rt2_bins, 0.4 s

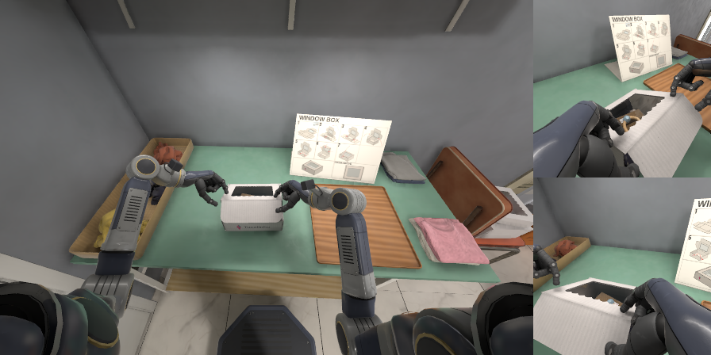R 458 -37 185, -9 68 -73, 100 9 -4, 29, tips 15 16 124, 15 77 125, 7 43 74, -10 41 65, -22 40 59. L 474 160 194, -36 -54 -76, -89 44 10, 28, tips 16 -17 124, 15 -77 125, 6 -43 74, -10 -40 66, -21 -40 59. Base. Head 0 49. Camera 112 1 707, 66 0 -75, 0 -100 0

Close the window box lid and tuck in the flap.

0 128 128 128 128 128 128 177 128 128 128 128 128 128 128 128 128 128 128 128 128 128 128 124 123 129 120 132 171 180 128 128 128 128 128 128 128 128 128 128 128 128 128 128 128 128 128 128 128 128
